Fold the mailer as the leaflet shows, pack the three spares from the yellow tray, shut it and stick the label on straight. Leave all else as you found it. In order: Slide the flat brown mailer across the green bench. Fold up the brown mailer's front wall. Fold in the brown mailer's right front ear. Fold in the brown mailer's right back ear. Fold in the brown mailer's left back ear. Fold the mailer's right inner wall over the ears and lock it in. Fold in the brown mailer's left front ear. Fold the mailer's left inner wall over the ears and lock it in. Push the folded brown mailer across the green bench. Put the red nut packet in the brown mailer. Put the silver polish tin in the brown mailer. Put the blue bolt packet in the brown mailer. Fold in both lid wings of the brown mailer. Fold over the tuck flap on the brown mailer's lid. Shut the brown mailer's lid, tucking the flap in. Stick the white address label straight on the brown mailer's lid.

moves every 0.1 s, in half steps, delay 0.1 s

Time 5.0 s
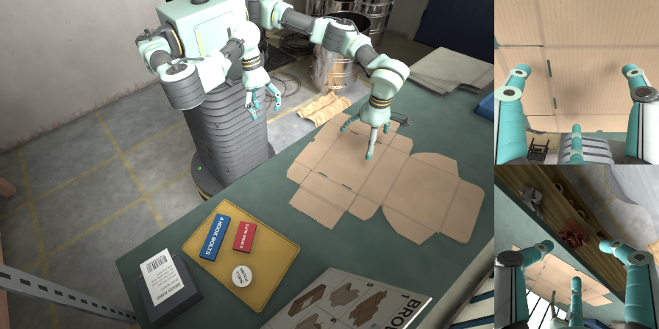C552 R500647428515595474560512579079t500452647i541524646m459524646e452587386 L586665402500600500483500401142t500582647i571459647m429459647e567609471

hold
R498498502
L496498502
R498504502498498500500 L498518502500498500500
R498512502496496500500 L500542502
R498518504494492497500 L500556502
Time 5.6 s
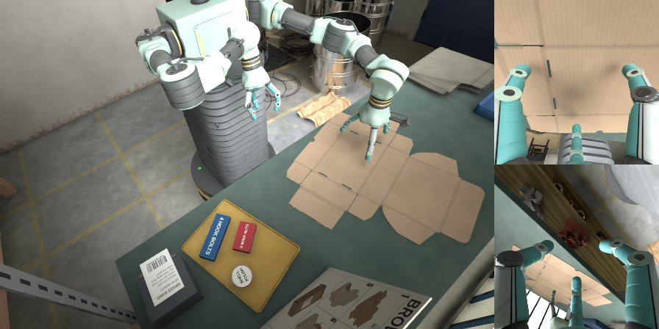C552 R499648428516595473560513579079t500452647i541524646m459524646e452587386 L586668402500600500484500401142t500582647i571459647m429459647e567611471

R498520504494492497500 L498552502
R496520504492492497500 L483536504498502498500
R496520504492492497500 L463524510498506498500
R496520504492492497500 L442516516498512498500e517518526
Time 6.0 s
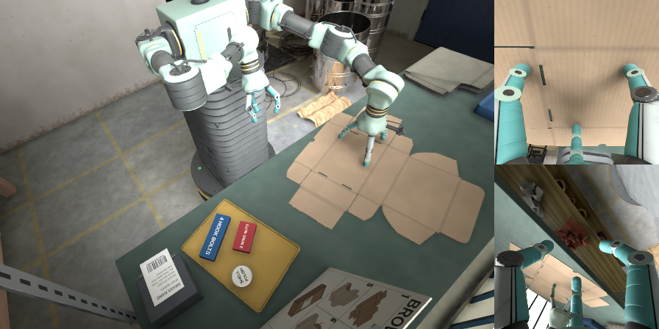C552 R499651429518594470556515581079t500452647i541524646m459524646e453589387 L584674403501600499483499401142t500582646i572458646m430459647e567615472

R498520502492492497500 L423516520498514498500
R498520502492492497500 L415516521498516498500i498501501
R498522502492490497500 L409516523498516498500i498502501
R498522502492490497500 L409516523498516498500m498502500
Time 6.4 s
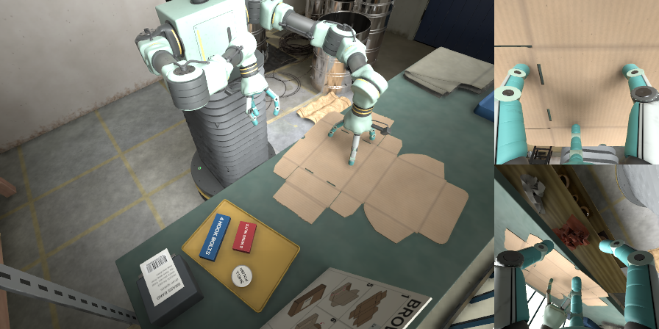C552 R499655429521592467552518583079t500452647i541524646m459524646e455590387 L573674405500600499475499403142t500582647i572458646m430458646e570616476

R496522502492492497500 L409516523498516498500i497502501
R496520502492492497500 L411516523498516498500i497503502
R496520502492492497500 L411516523498516498500m497503500
R498520502494492497500 L409516521498516498500i497503502
